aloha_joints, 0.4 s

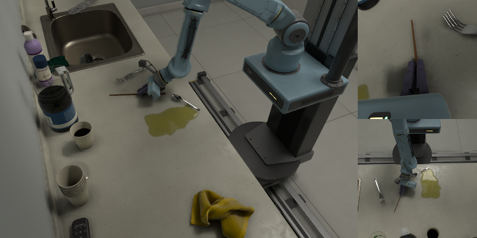R joints 14 53 15 110 -164 48 -35, 688 -80 16, 77 -27 -58, -35 -94 -2, 5. Torso joints 538. Camera 923 852 840, -28 -64 -72, -92 40 0
[0.246, 0.918, 0.257, 1.919, -2.860, 0.838, -0.605, 0.07, 0.538]

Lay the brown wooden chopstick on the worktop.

[0.246, 0.904, 0.257, 1.923, -2.849, 0.828, -0.607, 0.02, 0.539]
